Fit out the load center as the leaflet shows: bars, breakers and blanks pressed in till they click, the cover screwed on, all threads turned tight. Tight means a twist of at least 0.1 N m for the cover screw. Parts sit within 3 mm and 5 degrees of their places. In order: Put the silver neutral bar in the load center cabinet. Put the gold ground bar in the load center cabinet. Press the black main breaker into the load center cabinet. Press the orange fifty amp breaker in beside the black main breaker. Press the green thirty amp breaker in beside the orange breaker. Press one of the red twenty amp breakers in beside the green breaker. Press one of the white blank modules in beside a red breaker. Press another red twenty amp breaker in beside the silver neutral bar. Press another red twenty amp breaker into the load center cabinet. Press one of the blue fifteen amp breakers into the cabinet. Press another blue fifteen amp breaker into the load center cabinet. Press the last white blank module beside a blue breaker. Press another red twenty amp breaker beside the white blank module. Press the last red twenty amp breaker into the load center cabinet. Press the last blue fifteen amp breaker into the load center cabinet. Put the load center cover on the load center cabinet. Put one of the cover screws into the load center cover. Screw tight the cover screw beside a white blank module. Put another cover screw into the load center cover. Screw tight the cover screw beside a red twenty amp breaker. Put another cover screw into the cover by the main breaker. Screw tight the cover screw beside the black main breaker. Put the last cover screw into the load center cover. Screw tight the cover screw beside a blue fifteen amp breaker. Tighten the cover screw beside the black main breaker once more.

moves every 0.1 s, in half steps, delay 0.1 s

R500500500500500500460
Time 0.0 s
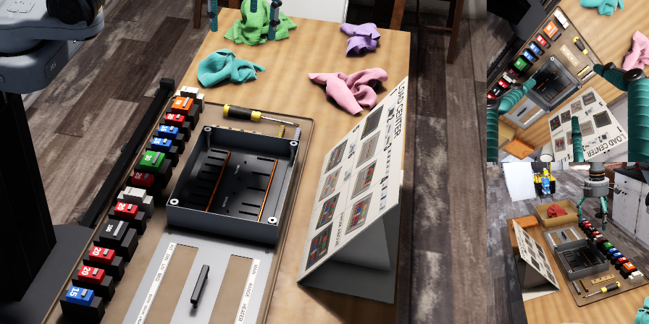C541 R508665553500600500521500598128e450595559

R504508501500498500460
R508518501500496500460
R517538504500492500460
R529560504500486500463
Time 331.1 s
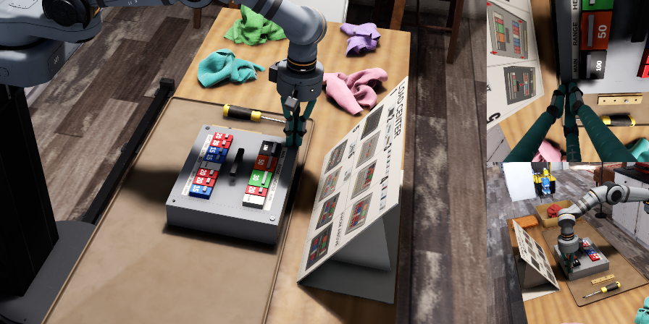C541 R538729538500600500404500473009e483637547

R500500498500618500500
R500500498500618500500
R500500498500620500500e502504514
R500500498500622500500
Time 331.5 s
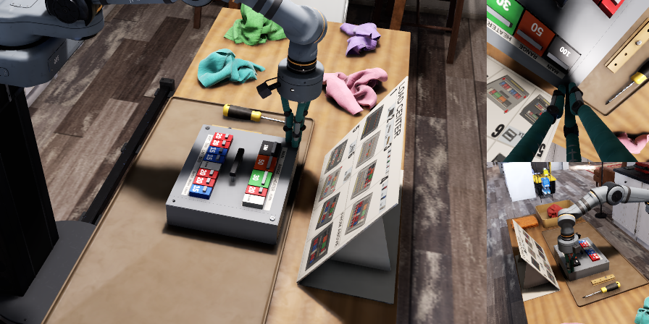C541 R538729538500600500419500558009e484637549

R500500498500622500500
R500500498500618500500
R500500498500620498500
R500500498500618498500
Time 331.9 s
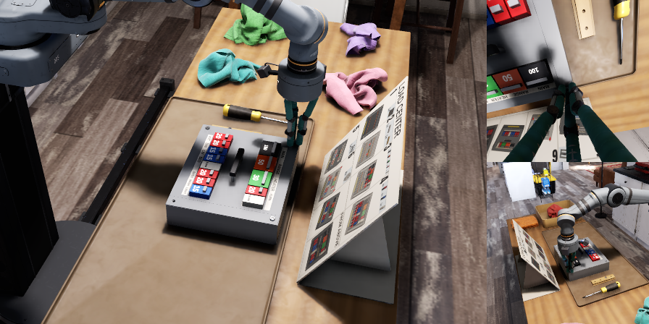C541 R538729538499600500484500599009e484638551

R500500498500618500500
R500500498500618500500e500520512
R500500498500620500500
R500500498500620500500
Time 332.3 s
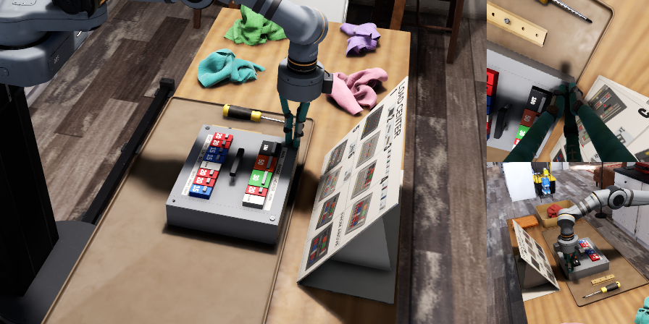C541 R538729538500600500575500566009e484642553

R500500498500620500500
R500500498500620498500
R500500498500618498500
R500500498500618500500
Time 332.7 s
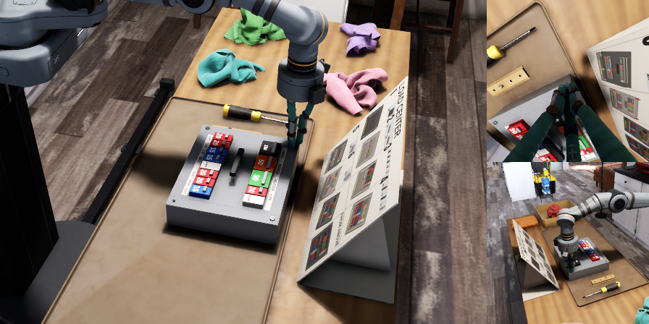C541 R539729538500600500600500493010e483644554

R500500498500618500500e499524506
R500500498500620500500
R498500498500620500500
R500500498500618500500
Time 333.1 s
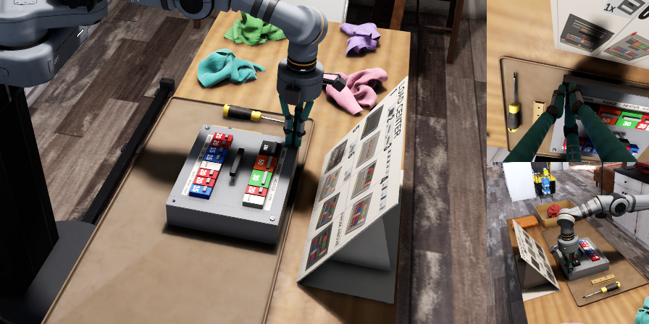C541 R539729538500600500557500418009e483649556

R500500498500620500500e497530505
R500500498500612500500
R498500498500570500500
hold
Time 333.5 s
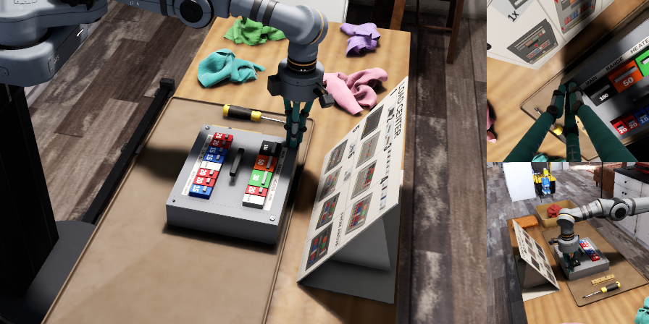C541 R539729538500600500468500405009e483654556

hold
hold
R500500500500500500500
hold
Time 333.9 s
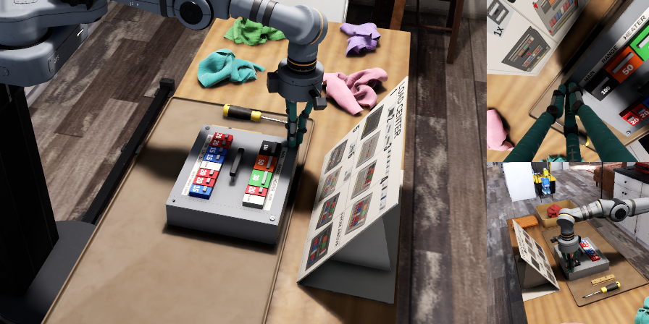C541 R539729538500600500463500407009e483654556

hold
hold
R500500500500500500500
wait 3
R500500498498448500506
R500500498498398500500
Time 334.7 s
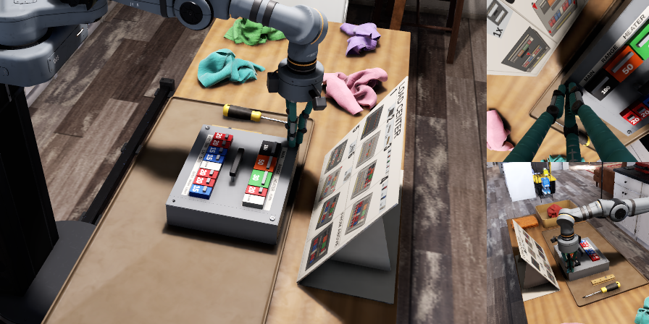C541 R539729538500600500467500406010e483654556

R498500498500380500500
R498500498500380500500
R499500496500380500500
R502500500500380500500
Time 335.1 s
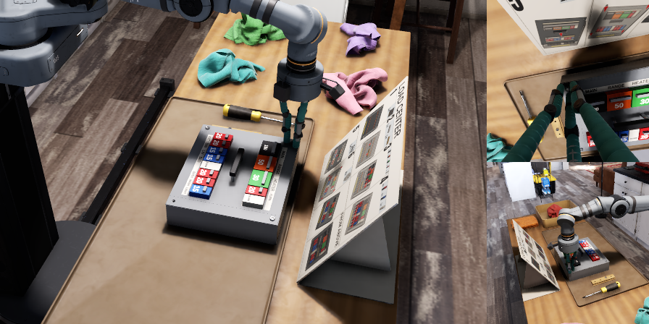C541 R538729537500600500542500409016e483649556

R502500500500382500500e501486496
R500500502500382500500
R500500502500380502500
R500500500500380500500
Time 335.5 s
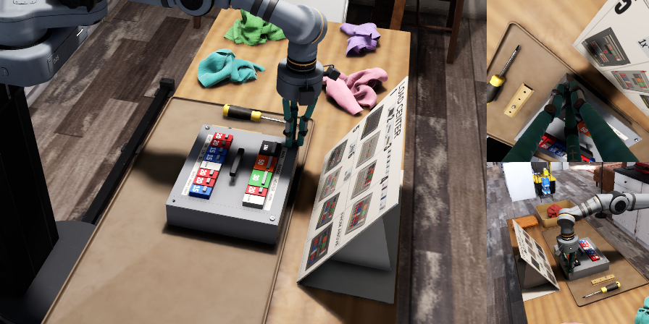C541 R538729538500600500597500477016e483645555

R500500498500380500500
R500500498500382500500
R500500500500380500500
R500500500500382500500
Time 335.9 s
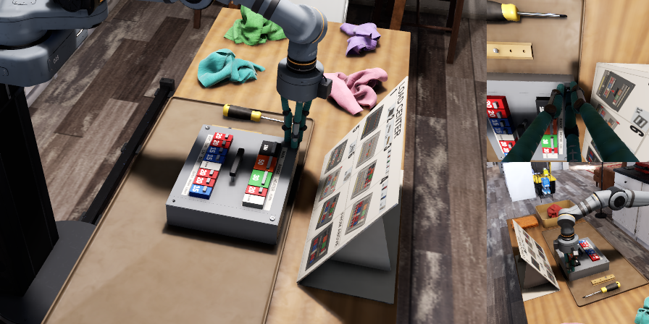C541 R538729537500600500572500570016e483640553

R500500500500380500500
R500500500500380502500
R500500500500380502500
R500500500500380500500
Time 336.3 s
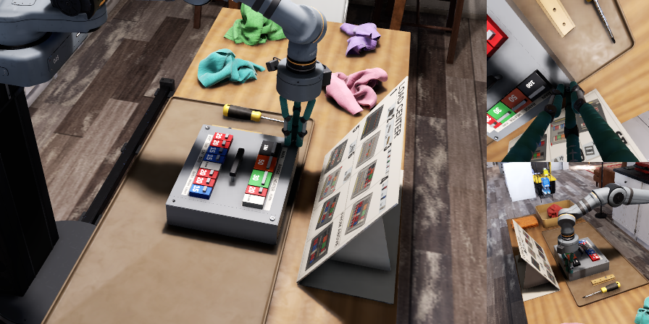C541 R538729537500600500501500600016e484638551

R500500500500382500500
R500500500500382500500
R500502500500382502500
R500502500500380502500
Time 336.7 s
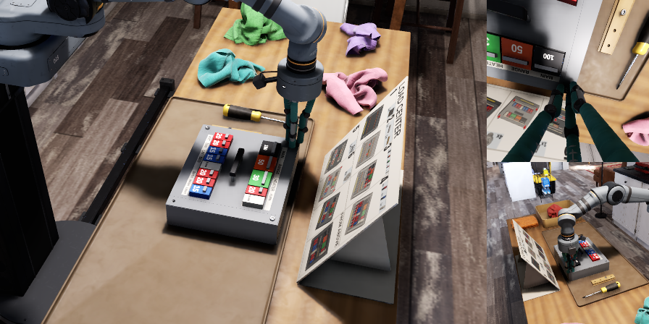C541 R538729537500600500416500555016e484636548

R500502500500380500500
R500502498500380500500
R499502496500380500500
R502502498500390500500
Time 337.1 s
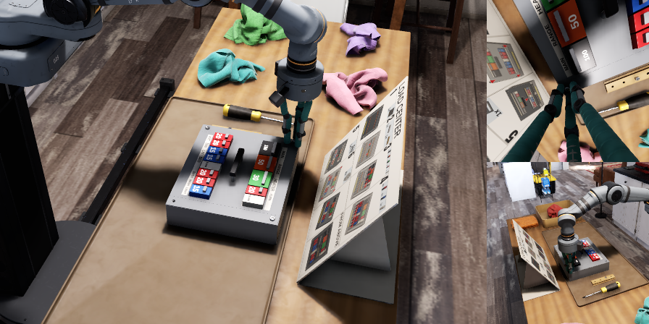C541 R538729538500600500405500468016e483637546

R502502498498432498500
R502502498498474498500
R502502498500496500500
hold
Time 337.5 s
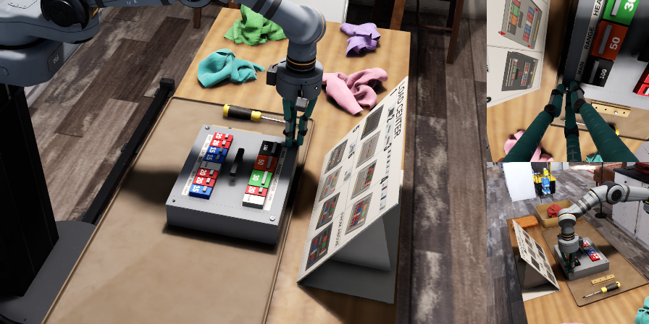C541 R538729538500600500427500432016e483636546

hold
R502502500500500500492
hold
hold
